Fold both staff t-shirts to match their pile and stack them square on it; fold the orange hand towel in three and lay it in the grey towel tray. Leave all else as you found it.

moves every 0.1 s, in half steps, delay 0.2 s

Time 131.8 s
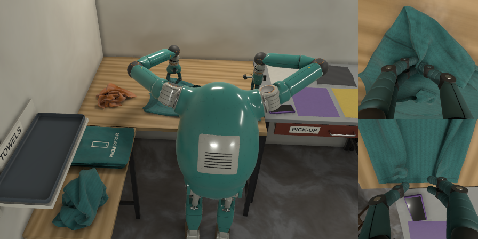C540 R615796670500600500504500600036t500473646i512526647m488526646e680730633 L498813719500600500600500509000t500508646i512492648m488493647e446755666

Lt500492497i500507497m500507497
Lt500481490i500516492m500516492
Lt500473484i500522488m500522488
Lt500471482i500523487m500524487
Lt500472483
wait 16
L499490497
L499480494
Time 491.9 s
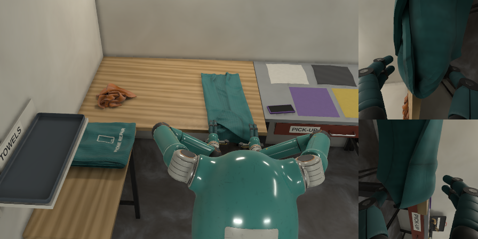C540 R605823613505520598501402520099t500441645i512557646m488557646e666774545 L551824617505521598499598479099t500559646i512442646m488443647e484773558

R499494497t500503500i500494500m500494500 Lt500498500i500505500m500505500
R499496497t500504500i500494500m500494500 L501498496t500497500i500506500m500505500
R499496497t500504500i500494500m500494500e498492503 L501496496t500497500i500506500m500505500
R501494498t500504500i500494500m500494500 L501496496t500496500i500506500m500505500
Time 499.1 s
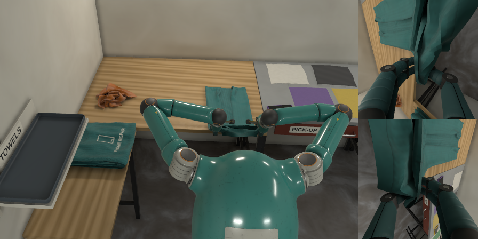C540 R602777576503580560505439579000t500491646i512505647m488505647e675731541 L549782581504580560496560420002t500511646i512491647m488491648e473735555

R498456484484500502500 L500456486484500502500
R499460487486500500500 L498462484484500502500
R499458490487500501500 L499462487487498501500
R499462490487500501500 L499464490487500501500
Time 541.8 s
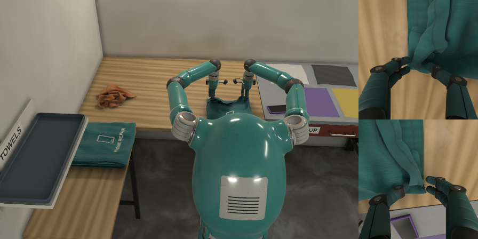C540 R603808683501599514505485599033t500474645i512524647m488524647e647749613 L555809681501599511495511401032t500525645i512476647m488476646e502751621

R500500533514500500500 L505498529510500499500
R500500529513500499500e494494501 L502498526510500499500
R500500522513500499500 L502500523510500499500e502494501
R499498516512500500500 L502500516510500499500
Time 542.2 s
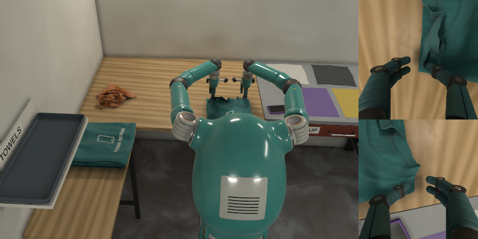C540 R603808690501597524505476597033t500474645i512524647m488524647e645749614 L556809687502598518495518402032t500525645i512476647m488476646e505751621

R501494510507500500500 L502492511507500500500
R501486506506500499500 L500486507
R501480506 L500480507503500499500
R499476504 L499474504503500499500
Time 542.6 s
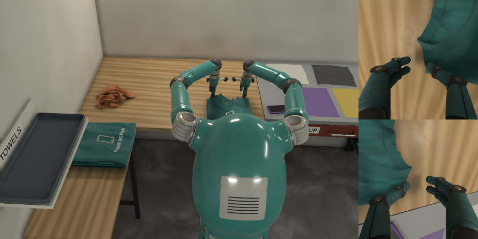C540 R603806692502595530505470595033t500474645i512524647m488524647e646748614 L556808690501597523495523403032t500525645i512476647m488476646e505750621

R499474502502500501500 L499472504
R499472502 L501472503502500501500
R502474501503500499500 L502474501503500499500
R500476500 L499476502
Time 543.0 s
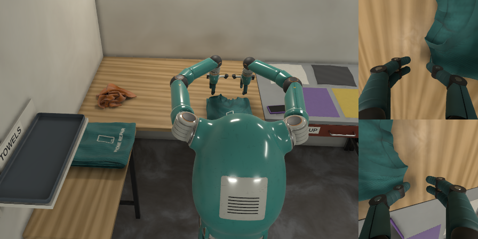C540 R603801693502595532505468595033t500474645i512524647m488524647e646745614 L557802691502597525495525403032t500525645i512476647m488476646e505747621

R500486500 L497486501
L500494500
hold
hold
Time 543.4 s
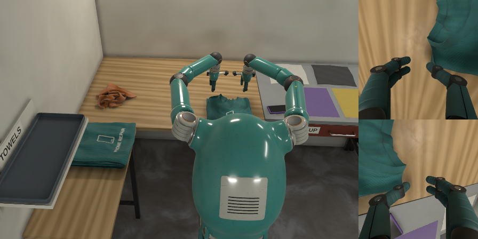C540 R603797693502594533505467594033t500474645i512524647m488524647e646744614 L556799691502597526495526403032t500525645i512476647m488476646e505745621

R500500500
hold
R499498494t500491500i500509500m500509500 L502500494t500508500i500491500m500492500
R499496483497500501500t500483500i500518500m500517500 L500498486497500501500t500517500i500483500m500483500
R500494474493500500500t500480500i500521500m500521500 L500494478494500501500t500521500i500479500m500479500
R501494469493500500500m500515500 L500492474494500501500
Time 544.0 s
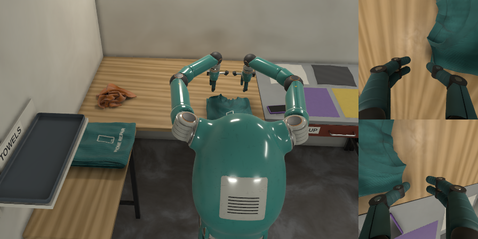C540 R603797692502595532505468594040t500471645i512527647m488528647e647743613 L557799690502597525495525403039t500529646i512473647m488473647e504745621

R499496468493500500500 L500494471494500501500
R500496464492500502500 L499496468493500500500t500503500
R499496461490500501500e520490492 L500496467493500500500
R500496460490500501500e520488492 L499496466493500500500
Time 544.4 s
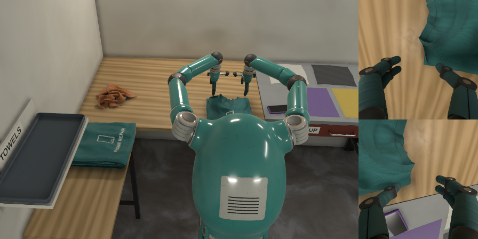C540 R603796685501596527505473596075t500454645i512545647m488545647e651742612 L557797684501598521495521402075t500547646i512455647m488455647e501745621

R499496458490500501500e516490494 L500498464493500500500
R500500457490500501500 L501500462492500502500
R499500454490500501500 L502498461492500502500
R499500454490500501500 L500500460490500501500e485494497
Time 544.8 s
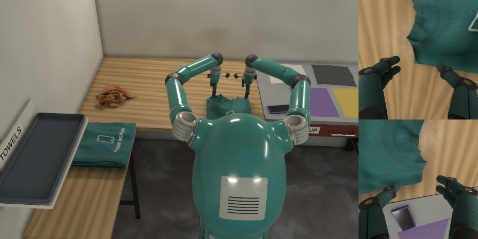C540 R603795675501598520505480598075t500453645i512546647m488546647e655740611 L556797676501599516495516401075t500547646i512455647m488454647e498744620

R499500454488500500500 L500500457490500501500e483494496
R499502451487500501500 L501502455493500500500e483496496
R498502448489500502500 L502504453493500500500
R498508448490500501500 L500510452492500502500
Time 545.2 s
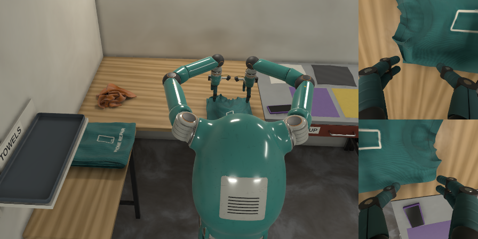C540 R603796666501599513505487599075t500453645i512546647m488546647e659740609 L557797667500599510495510401075t500547646i512455647m488454647e494743619

R500512450490500501500 L500512452492500502500
R499514451490500501500 L501514455493500500500
R498516456490500501500 L500516460493500500500
R497516465490500501500 L501518465493500500500
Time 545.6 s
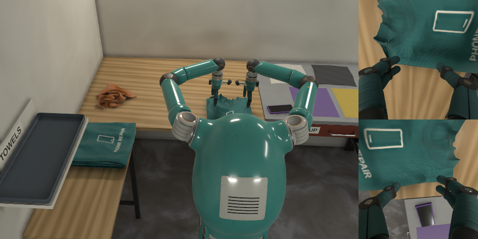C540 R603798654500600506505494600075t500453645i512546647m488546647e664741607 L557799656500600504495504400075t500547646i512455647m488454647e491744619

R499518473493500500500 L502520472494500498500
R500522478496500499500e507504497 L500522478496500499500
R499524483e507504497 L498526484
R498528484e507510497 L499530487
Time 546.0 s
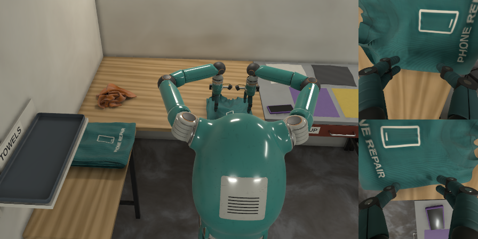C540 R602802647500600500505499600075t500453645i512546647m488546647e665743607 L557803649500600500495500400075t500547646i512455647m488454647e489747618

R500532488e507514497 L499532490
R500532493 L500532493
R499526494 L501524496
L499512497
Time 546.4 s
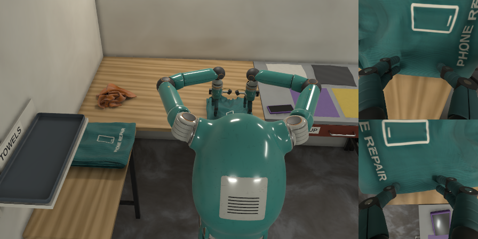C540 R602808645500600500505500600075t500453645i512546647m488546647e666745606 L557810647500600500495500400075t500547646i512455647m488454647e488750618

hold
hold
hold
hold
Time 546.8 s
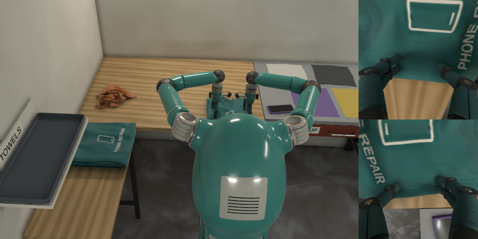C540 R602810645500600500505500600075t500453645i512546647m488546647e666746606 L557811647500600500495500400075t500547646i512455647m488454647e488751618

R500502500
L500502500
R500504500 L500504500
R500504500 L500506500
R500504500
R500504500 L500504500
R500504500 L500504500
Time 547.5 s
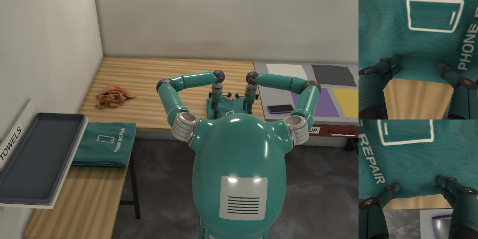C540 R602811645500600500505500600075t500453645i512546647m488546647e666747606 L557812647500600500495500400075t500547646i512455647m488454647e488752618

R500504500 L500506500
hold
R500502500
hold
